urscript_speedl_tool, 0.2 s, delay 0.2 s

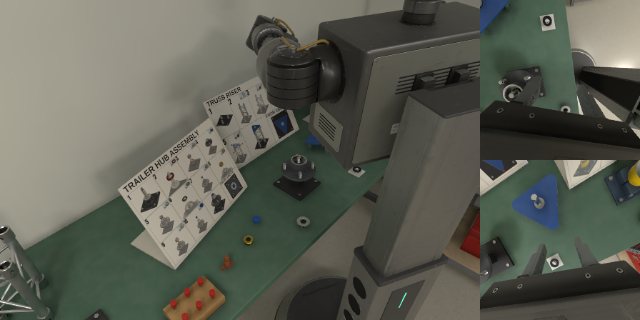R 426 730 1107, -16 94 31, 88 0 48, 54. L 281 688 877, 24 96 10, 38 0 -92, 70. Base. Camera 885, -3 62 78, 100 4 0

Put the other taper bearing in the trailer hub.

speedl(in_tool([0.001, 0.001, 0.001, 0.00, 0.00, 0.00]), a=5) # right
rq_move(129) # right
speedl(in_tool([0.001, -0.002, 0.001, 0.00, 0.00, 0.00]), a=5) # left
rq_move(94) # left
set_base([0.006, 0.000, 0.00])
